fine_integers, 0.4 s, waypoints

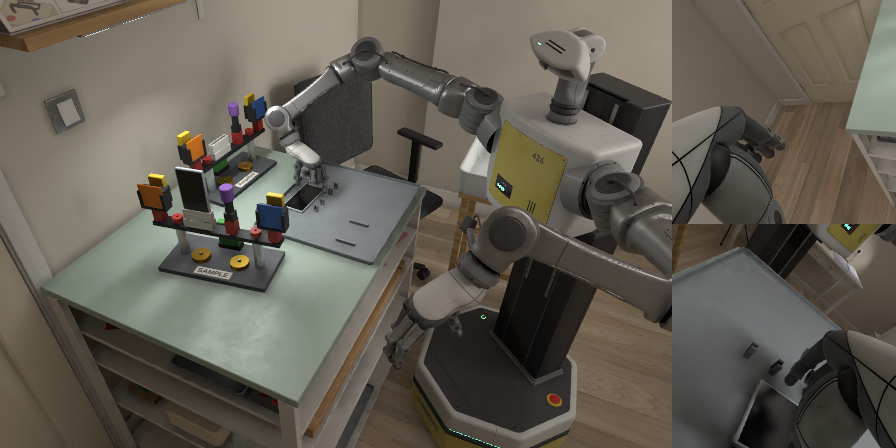R 516 -469 31, 5 7 -100, -60 80 2, 55, tips 11 3 134, 17 99 135, 6 47 80, -11 43 71. L 604 339 233, 0 0 -100, -100 0 0, 104, tips 9 10 133, 25 -112 135, 6 -113 135, -11 -113 131. Base. Camera 936 763 872, -30 -73 -61, -93 38 0
51616,-46893,3109,-9700,29135,753,5460,1075,253,13356,1651,9944,13526,622,4722,7999,-1092,4346,7103,60353,33868,23309,22215,-22209,-39,10370,877,993,13309,2488,-11241,13486,650,-11262,13530,-1132,-11320,13130,0,0,0

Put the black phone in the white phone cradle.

51621,-46880,1638,-9691,29034,785,5469,1064,287,13358,1647,9923,13528,620,4723,8009,-1093,4274,7146,60341,33910,23299,22216,-22210,-49,10370,877,993,13308,2488,-11241,13486,650,-11262,13530,-1132,-11320,13130,-9,4,1
